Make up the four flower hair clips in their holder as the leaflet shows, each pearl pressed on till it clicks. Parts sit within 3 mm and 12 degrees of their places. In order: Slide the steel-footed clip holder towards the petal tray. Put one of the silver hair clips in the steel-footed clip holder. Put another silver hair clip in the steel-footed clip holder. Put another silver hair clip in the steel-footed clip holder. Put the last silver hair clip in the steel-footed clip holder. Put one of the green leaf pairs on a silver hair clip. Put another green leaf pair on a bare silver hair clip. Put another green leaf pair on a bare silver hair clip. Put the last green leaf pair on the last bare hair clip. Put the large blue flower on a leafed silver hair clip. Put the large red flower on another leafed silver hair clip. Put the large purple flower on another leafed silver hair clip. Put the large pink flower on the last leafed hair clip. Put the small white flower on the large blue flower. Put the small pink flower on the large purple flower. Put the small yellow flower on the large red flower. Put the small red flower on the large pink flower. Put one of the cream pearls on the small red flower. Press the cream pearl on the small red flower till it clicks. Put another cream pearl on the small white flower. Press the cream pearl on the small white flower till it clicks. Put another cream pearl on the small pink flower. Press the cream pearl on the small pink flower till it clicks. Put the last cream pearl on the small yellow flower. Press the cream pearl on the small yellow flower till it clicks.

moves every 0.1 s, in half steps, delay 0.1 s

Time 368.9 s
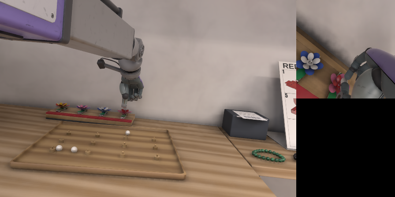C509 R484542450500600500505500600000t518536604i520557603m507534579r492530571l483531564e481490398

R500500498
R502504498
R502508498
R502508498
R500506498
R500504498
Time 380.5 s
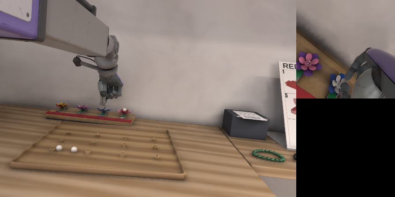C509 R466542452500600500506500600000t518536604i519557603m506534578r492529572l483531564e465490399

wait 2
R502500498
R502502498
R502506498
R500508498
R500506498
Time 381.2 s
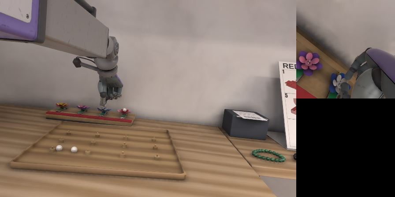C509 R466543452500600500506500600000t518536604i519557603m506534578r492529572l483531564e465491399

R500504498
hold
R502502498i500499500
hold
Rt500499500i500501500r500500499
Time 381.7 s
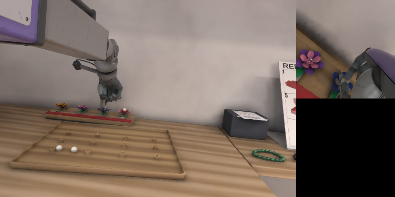C509 R466544452500600500506500600000t518536604i519557603m506534578r492529572l483531564e465492399

R500496498r500500499
Rt500498500i500501500r499500500
Ri500502500r499500500
Rt500497500i499504501m500501503r500500502l500500502
Rt500494500i499507501r500501503
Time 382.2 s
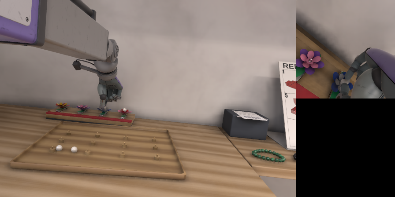C509 R466545452500600500506500600000t518534604i519558603m506534578r492529572l483531564e465492399

Rt500493500i499508501m500501503r500501503l499501504
Ri499506501m500501503r500501503
Rm500501503r500501503
Rm500501503l500501503
hold
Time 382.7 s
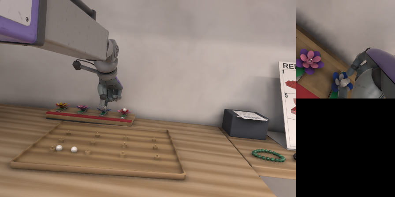C509 R466544452500600500506500600010t518527604i518568605m506536584r492531578l482532568e465492399

Rm500500502l500500502
Rm500500502
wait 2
R502490498
R502482498t499502500i500498500
R502480500t500505500i501495500
Rt500505500
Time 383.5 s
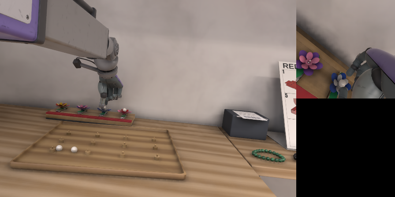C509 R466543452500600500506500600010t518527604i518568605m507536587r491531578l482532570e465491399

R502494500i501495499
Rt500502500
Rt500502500i501495499
Rt500502500i500495499
Rt500503500i500495499
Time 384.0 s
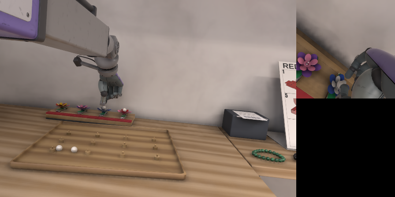C509 R466542452500600500506500600000t518533604i519559604m507536587r491531578l482532570e465490399

Rt500504500i501495499
Rt500504500i501496499
Rt500504500
Rt500504500
Ri500499500
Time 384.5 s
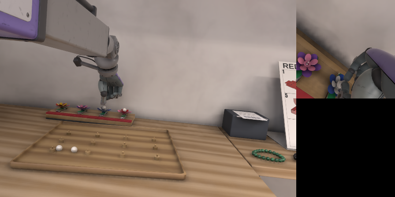C509 R466542452500600500506500600000t518538604i520553603m507536587r491531578l482532570e465490399

R500500498t500503500
R500506498t500503499
R500512498t500503499
R502514498t500501499
R502514498t500500498i500497498m500500498r500500498l501500499
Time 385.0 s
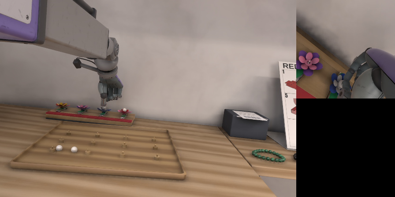C509 R466543452500600500506500600000t517542604i520553603m507536587r491531578l482532570e465491399

R502516498t501505496i501493495m500499496r500499496l501499497
R502518498t502510494i503488491m500498496r500499496l501499496
R500518498t502513493i502487490m500498496r500499496l502499496
R500518498i502488492m500498496r500499496l502500496
Rm500499496r500499496l502500496
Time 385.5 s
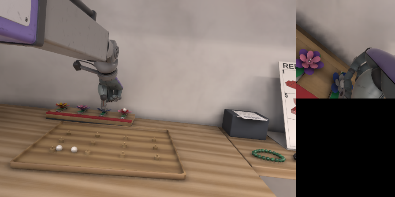C509 R466545452500600501506499600000t517542600i521551600m507534582r492530574l483531565e465493399

R502516498m500499496r500499496l501499496
Rm500499496r500499496l500499496
Rm500499496r500499496
R502514498t504514493i503486490m500499496r500499496l500500498
R502506498t504516491i504485488m500499496r500500496l500501498
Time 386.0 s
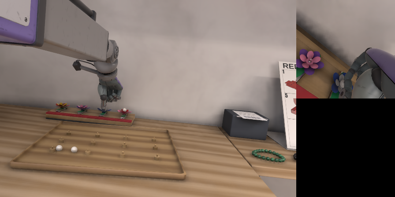C509 R466545452500600501506499600000t516542600i520551600m507533576r492529569l483530559e465493399

R502496496r500500497
R501482488498496500500t503510496i502491494m500501502r500500501l500500502
R500468474498492500500t501497502i499505501m500502507r500500505l500501509
R501468444500482500500t501487503i498515503m499504513r499502509l499501509
R500482414500472502500t500488502i497515504r499502507
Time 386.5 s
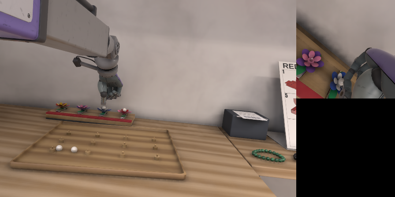C509 R466541449500600500502500600000t517541602i520554602m507533578r492528570l483531562e466490397

R498494389500464502500t500490503i498510503m500503507r499502505
R497498381500460502500t500495501r500501503l500501502
R498498377500458500500t501497500m500500501r500501502l500501505
R498498377500458500500
R498498377498458502500
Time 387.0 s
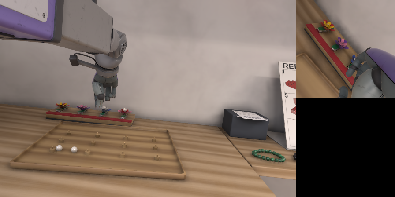C509 R465540422501600501471500596008t517528604i518567605m506536587r491531578l482532569e472488374

R500500377498458502500
R498500377498458502500
R497500379498458500500
R497502385498460500500
R498506393498464502500
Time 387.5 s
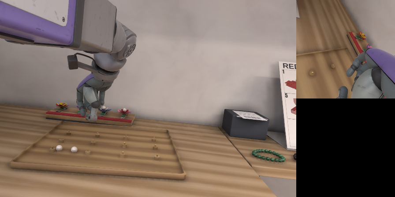C509 R464540393501600501440500580009t518528604i518567605m506536587r491531578l482532570e477488350

R498516413498470502500
R500524434498478502500
R500528460498486500500
R502522480498492500500
R501512494
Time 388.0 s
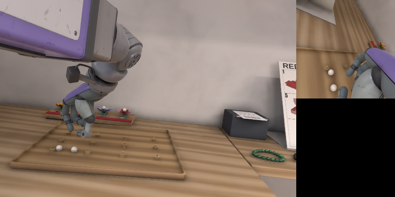C509 R464545376500600501425500566009t518528604i518567605m506536587r491531578l482532570e479491336

hold
R500500498
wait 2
R502512498
R502526500
R500532500
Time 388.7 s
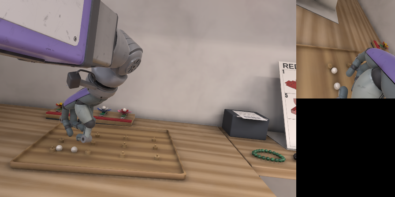C509 R464548375500600500425500566009t518528604i518567605m506536587r491531578l482532570e480493336

R500526498
R500520498
R502512498
R500506498
R500504498
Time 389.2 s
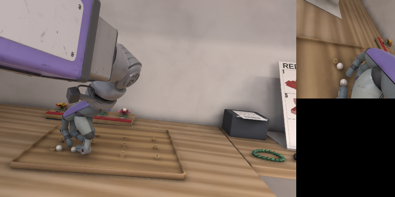C509 R464553375500600500425500566009t518528604i518567605m506536587r491531578l482532570e480498337

hold
hold
Rt500502500i501498499
Rt500505500i501495499
hold
Ri500495499
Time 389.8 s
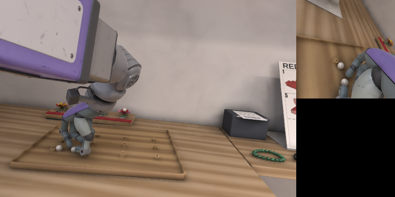C509 R464554375500600500425500566004t518531604i518564605m506536587r491531578l482532570e480499336

Rt500502500i501495499
Rt500502500
Rt499502500i500497500
Rt500503500
Rt500501500
